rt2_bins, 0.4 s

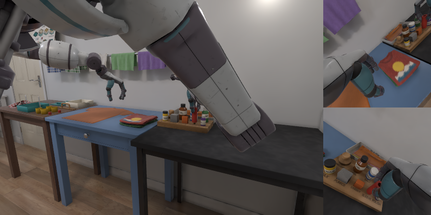R 801 -23 901, 0 -2 -100, 99 10 0, 19, tips 21 37 153, 29 75 154, 6 77 154. L 633 433 956, 0 0 -100, -99 15 0, 60, tips 22 -18 153, 30 -98 154, 6 -98 154. Base. Camera -110 -418 1120, 81 55 -21, 56 -83 -1

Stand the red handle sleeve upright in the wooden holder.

0 128 128 121 128 128 128 246 128 128 128 128 128 128 128 128 128 128 128 128 128 128 128 125 128 128 128 128 128 128 128 128 128 128 128 128
